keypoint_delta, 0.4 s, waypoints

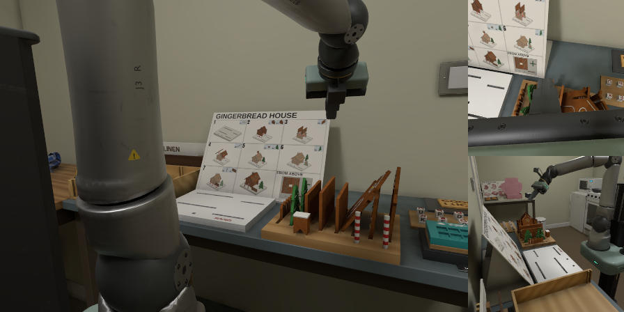R 214 29 666, 17 67 72, 98 -2 -21, 0. Base. Camera 299, -1 18 98, 100 4 0

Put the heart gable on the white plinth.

R503501497496501501505501499
